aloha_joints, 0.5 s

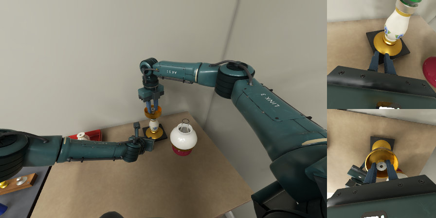R joints 97 23 -100 62 -81 87 -159, 588 -159 177, 0 -1 -100, 30 -95 1, 27. L joints 84 2 -124 84 16 -41 -78, 542 -110 27, 67 -44 -60, -55 -84 0, 16. Torso joints 339. Base. Camera 110 -31 533, 76 -29 -59, -36 -93 0
[1.469, 0.040, -2.161, 1.462, 0.279, -0.716, -1.355, 0.14, 1.694, 0.395, -1.739, 1.086, -1.420, 1.521, -2.769, 0.24, 0.339, 0.000, 0.000, 0.000]

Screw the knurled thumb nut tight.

[1.468, 0.036, -2.167, 1.453, 0.293, -0.706, -1.361, 0.14, 1.681, 0.389, -1.745, 1.075, -1.424, 1.510, -2.683, 0.15, 0.339, 0.000, 0.000, 0.000]
